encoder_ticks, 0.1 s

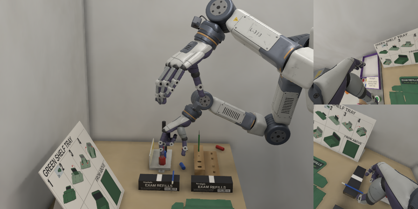R joints -7 18 25 117 27 -77 19, 459 -401 127, 14 26 -96, 89 -46 1, 41, tips 15 7 124, 15 83 125, 6 44 75, -10 40 66, -21 39 60. L joints 91 12 -66 83 53 -98 61, 625 -8 452, 0 0 -100, -100 0 0, 96, tips 15 12 123, 21 -106 124, 4 -106 125, -13 -107 122, -28 -104 102. Torso joints 851. Base. Camera 1090 915 718, -38 -88 -27, -92 40 0
1971,2247,2337,3382,2353,1174,2263,41,15,7,124,15,83,125,6,44,75,-10,40,66,-21,39,60,3087,2183,1294,2991,2654,930,2740,96,15,12,123,21,-106,124,4,-106,125,-13,-107,122,-28,-104,102,851,0,0,2048

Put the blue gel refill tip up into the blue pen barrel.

1923,2234,2450,3263,2614,1289,2148,25,15,18,124,15,71,125,6,44,75,-10,40,67,-21,39,60,3087,2182,1293,2990,2653,930,2740,96,15,12,123,21,-106,124,4,-106,125,-13,-107,122,-28,-104,102,851,0,0,2048
